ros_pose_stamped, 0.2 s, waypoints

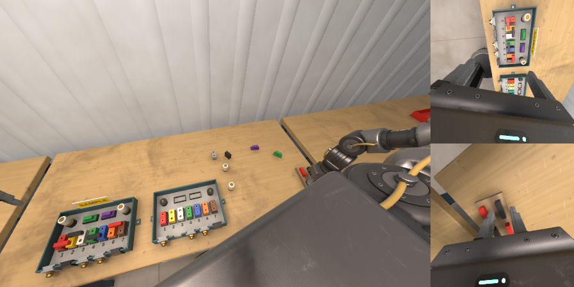R 192 -624 75, 0 1 -100, 52 86 1, 32. L 429 370 373, 0 0 -100, 84 -54 0, 110. Base. Head -28 49. Camera 118 -37 755, 58 -31 -75, -48 -88 0
right_pose: {position: {x: 0.1923, y: -0.6241, z: 0.0754}, orientation: {x: 0.269, y: 0.963, z: 0.004, w: 0.001}}
right_gripper: {position: 0.0323}
left_pose: {position: {x: 0.4293, y: 0.3702, z: 0.3730}, orientation: {x: -0.878, y: -0.479, z: 0.000, w: 0.000}}
left_gripper: {position: 0.1100}
base: {forward: 0.0000, left: 0.0000, turn_left: 0.000}
head: {pan: -0.497, tilt: 0.851}

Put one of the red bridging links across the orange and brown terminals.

right_pose: {position: {x: 0.1799, y: -0.6632, z: 0.0713}, orientation: {x: 0.225, y: 0.974, z: -0.001, w: 0.000}}
left_pose: {position: {x: 0.4299, y: 0.3703, z: 0.3728}, orientation: {x: -0.878, y: -0.479, z: 0.000, w: 0.000}}
